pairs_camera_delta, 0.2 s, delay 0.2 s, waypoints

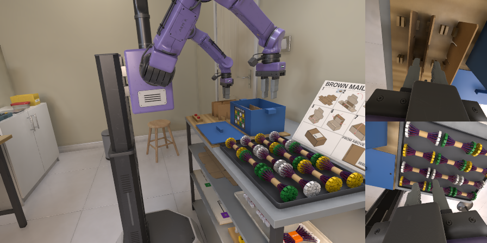R 337 -103 826, 8 96 29, 59 19 -78, 26. L 288 -165 1403, 7 96 28, 20 27 -94, 26. Base. Camera 407, -7 -96 -29

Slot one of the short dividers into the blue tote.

R: position x=+0 y=+1 z=+0 rotation rx=+0.1 ry=-0.7 rz=-0.2 | L: position x=+3 y=+38 z=+11 rotation rx=+0.0 ry=+0.0 rz=+0.1 | base forward=+0 left=+0 turn_left=+0.0
